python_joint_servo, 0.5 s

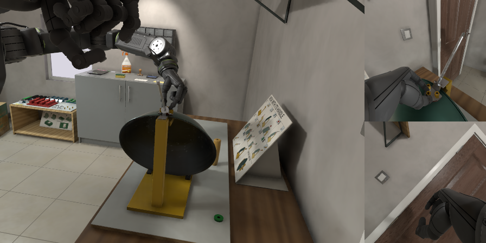R joints 84 63 -56 113 42 -65 50, 602 -278 509, 64 0 -77, 77 0 64, 11, tips 14 23 91, 14 56 92, 5 36 62, -8 34 55, -17 33 50. L joints 104 61 -106 91 125 -46 6, 565 216 316, -20 -49 -85, -93 37 0, 2, tips 11 -29 104, 13 -50 106, 5 -37 57, -9 -34 51, -18 -34 46. Torso joints 785. Base. Camera 701 -531 538, -11 94 -33, 99 15 8
right.servo_j([1.469, 1.103, -0.971, 1.978, 0.731, -1.130, 0.876])
right.gripper.move(0.011)
right.move_thumb(0.014, 0.023, 0.091)
right.move_index(0.014, 0.056, 0.092)
right.move_middle(0.005, 0.036, 0.062)
right.move_ring(-0.008, 0.034, 0.055)
right.move_little(-0.017, 0.033, 0.050)
left.servo_j([1.814, 1.056, -1.856, 1.585, 2.187, -0.796, 0.102])
left.gripper.move(0.002)
left.move_thumb(0.011, -0.029, 0.104)
left.move_index(0.013, -0.050, 0.106)
left.move_middle(0.005, -0.037, 0.057)
left.move_ring(-0.009, -0.034, 0.051)
left.move_little(-0.018, -0.034, 0.046)
torso.move(0.785)
base.move(0.000, 0.000, 0.000)

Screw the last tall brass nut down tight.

right.servo_j([1.469, 1.102, -0.972, 1.976, 0.730, -1.129, 0.876])
right.move_index(0.015, 0.055, 0.092)
right.move_little(-0.018, 0.033, 0.050)
left.servo_j([2.054, 1.106, -2.104, 1.997, 1.141, -0.742, 1.641])
left.gripper.move(0.005)
left.move_thumb(0.011, -0.027, 0.104)
left.move_index(0.013, -0.052, 0.106)
left.move_middle(0.005, -0.037, 0.059)
left.move_ring(-0.009, -0.034, 0.052)
left.move_little(-0.018, -0.034, 0.047)
